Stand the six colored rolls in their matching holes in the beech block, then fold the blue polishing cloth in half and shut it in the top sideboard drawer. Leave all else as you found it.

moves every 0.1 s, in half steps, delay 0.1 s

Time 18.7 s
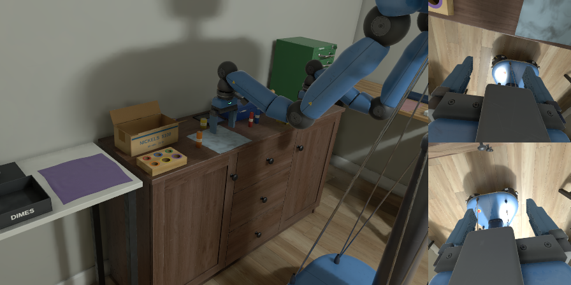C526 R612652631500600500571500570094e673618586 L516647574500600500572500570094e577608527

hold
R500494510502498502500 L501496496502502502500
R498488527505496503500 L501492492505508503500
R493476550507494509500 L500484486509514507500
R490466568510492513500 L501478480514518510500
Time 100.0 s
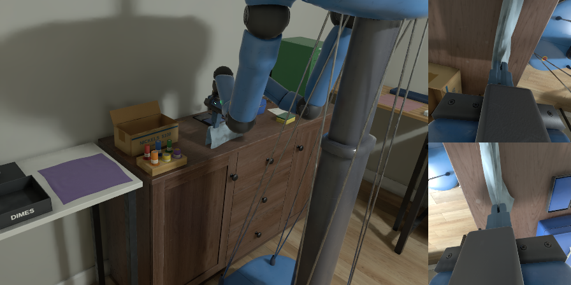C526 R537657631492599508430489570002e598619577 L511657605492599508571511430002e527614524

R546494455503500504500 L545494453
R533518467 L533518467500500502500
R516538483 L516536485
R495552505 L495552505
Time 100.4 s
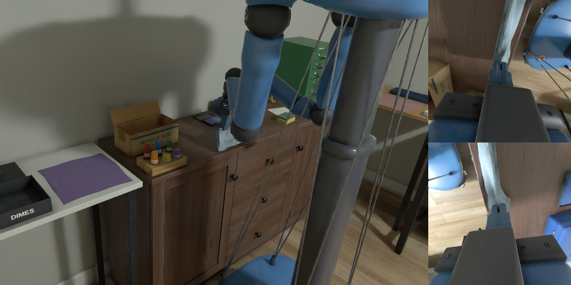C526 R545657622490599510430486570002e609620568 L519657597490599510570514430002e531617514

R479556521 L479556521
R469552533502500500500 L469552533
R465546538 L463546538
R463538538 L463540536
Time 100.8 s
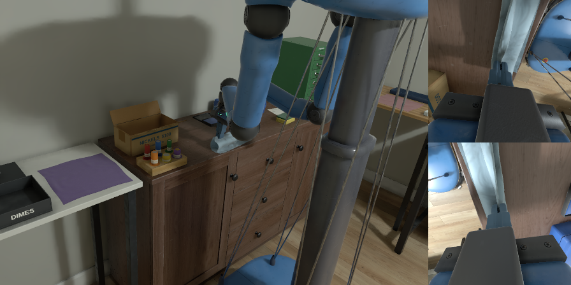C526 R540669628491599510430486570002e607620569 L514669602490599509570513430002e530617516

R465532536 L463532534
R470526531 L468524531
R477518524 L475518524
R488508512 L488508512
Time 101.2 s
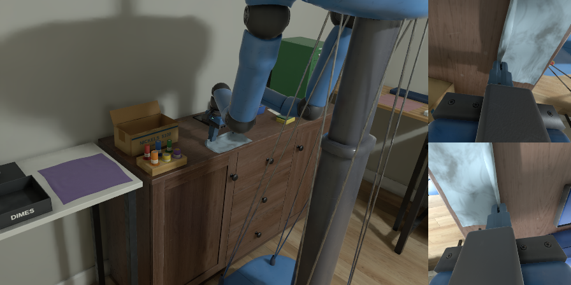C526 R533676635490599510430486570002e599619576 L507676609490599510570514430002e527614524

R496500503 L496500503
hold
hold
R500500500
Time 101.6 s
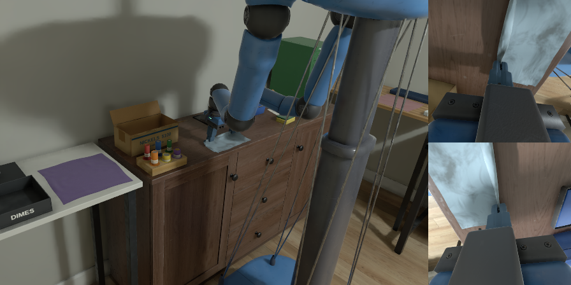C526 R532676636490599510430486570002e598618577 L506676610490599510570514430002e526613526

hold
L500502500
hold
hold
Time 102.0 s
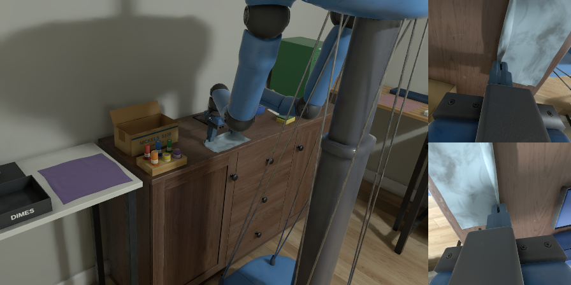C526 R532677636490599510430486570002e598618577 L506677610490599510570514430002e526613526

hold
hold
R500500500500500500524 L498500500500500500524
hold
L500500500
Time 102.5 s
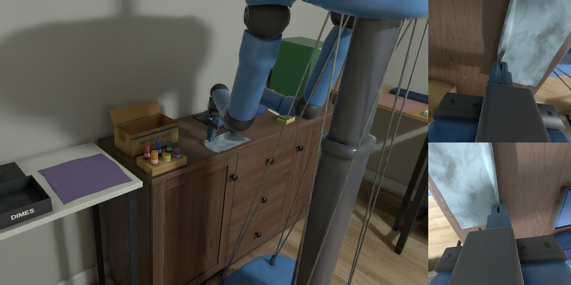C526 R532677636490599510430486570002e598618577 L506677610490599510570514430002e526613526

hold
hold
hold
hold
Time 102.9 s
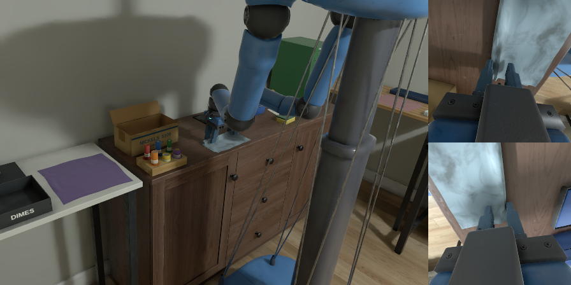C526 R532677636490599510430486570026e597618577 L506677610490599510570514430026e526613526

hold
R496492503 L496492503
R489482510 L489480510
R488466512500500502500 L488464512502500502500
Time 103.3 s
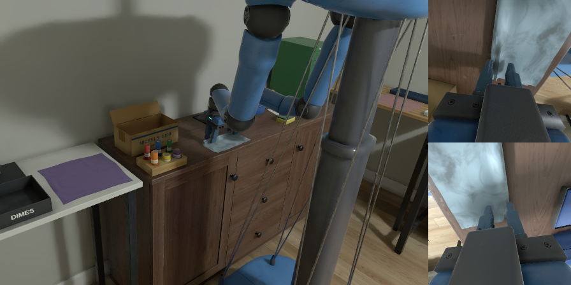C526 R531676636490599510430486570026e597618578 L505676610490599510570514430026e526613526

R493448509503500504500 L493448507
R502440502503504504500 L496442501502500502500
R509442493500508502500 L497440496502500502500
R519454489496512503500 L485448494500500500500
